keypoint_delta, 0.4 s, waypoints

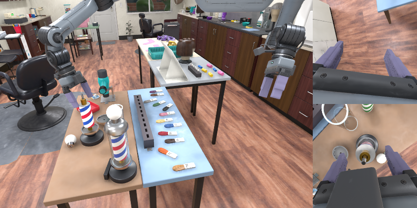R -342 412 769, 32 94 -11, -32 0 -95, 90. L 395 318 611, -28 88 -37, 14 42 89, 94. Camera 641, -1 50 87, 100 2 0

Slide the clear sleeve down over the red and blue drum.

R510470500500500500500500500 L500499500
